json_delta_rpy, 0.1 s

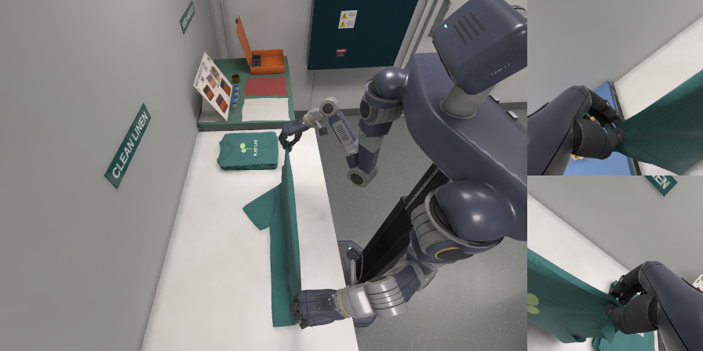R 358 -319 300, 19 0 -98, 98 0 19, 0, tips 17 45 122, 22 60 126, 3 58 126, -13 52 122, -28 53 110. L 356 300 292, 19 0 -98, -98 0 -19, 0, tips 16 -45 122, 21 -60 126, 4 -58 125, -13 -53 122, -28 -55 109. Base. Camera 432 427 1030, 4 -62 -78, -100 1 -5

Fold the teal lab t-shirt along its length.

{"right": {"position": {"x": 3.3, "y": 0.0, "z": -1.3}, "rotation": {"roll": 0.2, "pitch": 0.2, "yaw": 0.0}}, "left": {"position": {"x": 3.3, "y": 0.2, "z": -1.8}, "rotation": {"roll": -0.1, "pitch": 0.4, "yaw": 0.0}}}
